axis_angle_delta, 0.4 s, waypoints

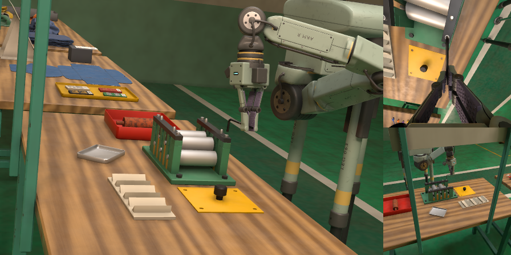R 494 226 164, -2 19 -98, -98 -21 -2, 3. Base. Camera 1220 1562 474, -39 -90 -22, -92 37 13

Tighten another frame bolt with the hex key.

position: -3.5 -13.1 -0.2; rotation: -0.01 -0.01 1.00 25.0; gripper: 0.0
base: 0.0 0.0 0.0
